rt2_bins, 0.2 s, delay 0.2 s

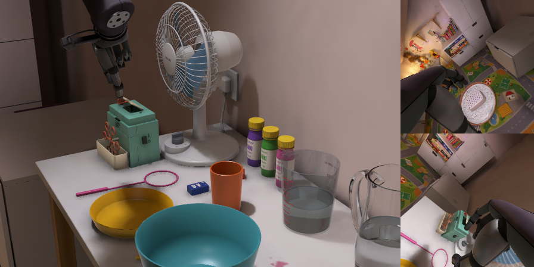R 415 -637 992, 12 -22 -97, 99 -9 14, 33, tips 15 6 140, 15 73 140, 7 35 79, -9 32 69, -22 32 62. L 593 -53 1063, 0 0 -100, -100 0 0, 114, tips 15 24 137, 21 -109 141, 4 -109 141, -13 -110 136, -28 -111 118. Camera -800 -230 1421, 82 -41 -40, -46 -89 -2

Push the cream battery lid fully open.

0 165 121 121 119 123 124 166 128 128 128 128 128 128 128 128 128 128 128 128 128 128 128 128 128 128 128 128 128 0 128 128 128 128 128 128 128 128 128 128 128 128 128 128 128
